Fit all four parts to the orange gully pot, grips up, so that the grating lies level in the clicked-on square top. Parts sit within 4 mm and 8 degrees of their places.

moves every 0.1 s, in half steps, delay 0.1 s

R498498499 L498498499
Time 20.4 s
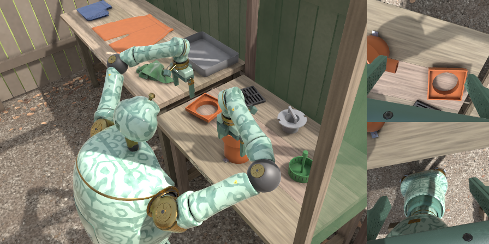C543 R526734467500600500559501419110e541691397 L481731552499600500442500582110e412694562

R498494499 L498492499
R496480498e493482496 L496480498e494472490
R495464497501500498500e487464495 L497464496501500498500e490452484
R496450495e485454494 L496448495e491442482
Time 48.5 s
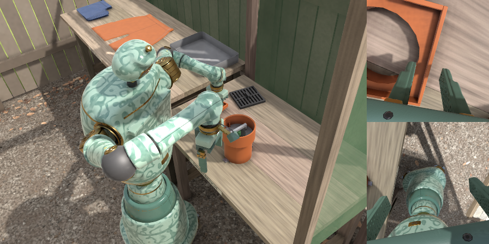C543 R507709431500600501455500411110e446664392 L520798598500600500573500431035e457729630

L501538498e504520493
L501530498500502500466e500524491
L499518497e500512496
hold
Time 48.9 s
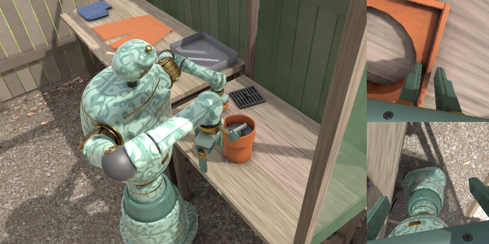C543 R507709431500600501455500411110e446664392 L520806597500600500572500431006e458733629

L500502500
hold
hold
L500474500
L500440500e494472511
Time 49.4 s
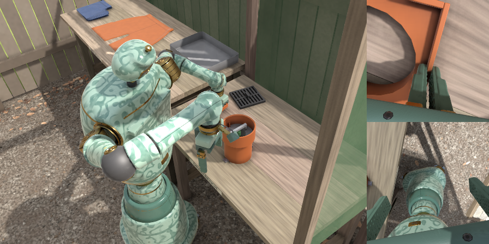C543 R507709431500600501455500411110e446664392 L520806597500600500572500431006e458733629

L498412499500504500500e498460512
L499396497500506500500e502452514
L503390490500506500500e511452513
L508392481502506501500e527452512
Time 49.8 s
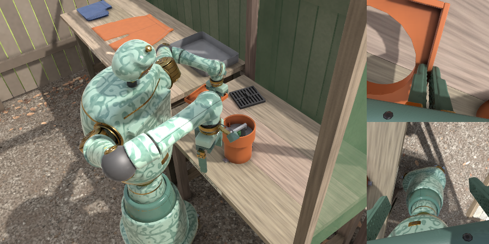C543 R507709431500600501455500411110e446664392 L520786597501600499571499429006e457725632

L513398466502508501500e544448514
L517404450500508500500e561452512
Re500500500 L524418433500508500500e581458504
Re498500499 L528432420500508500500e602460495
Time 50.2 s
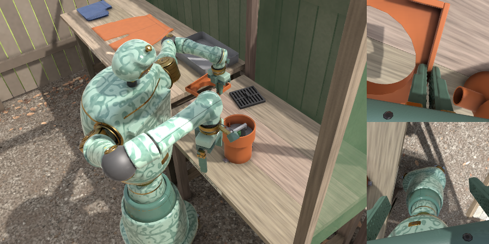C543 R507709431500600500455500411110e446664392 L523765588501600500567499426006e465715634

L532450408499508502500e615466483
L533464402500508500500e620470468
L533476398500506500500
L533484398500506500500
